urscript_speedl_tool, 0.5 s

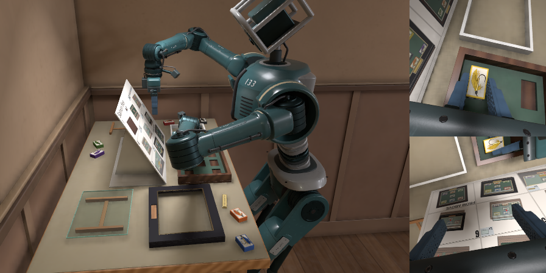R -186 455 1334, 0 100 0, 12 0 -99, 107. L -62 609 1271, -8 75 65, 99 0 12, 29. Base. Camera 648, 1 40 92, 100 -2 0

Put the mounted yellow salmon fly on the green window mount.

speedl(in_tool([0.000, 0.000, 0.000, 0.00, 0.00, 0.00]), a=5) # right
rq_move(6) # right
speedl(in_tool([-0.012, 0.000, 0.014, 0.00, 0.00, 0.00]), a=5) # left
rq_move(255) # left
set_base([0.000, 0.000, 0.000])
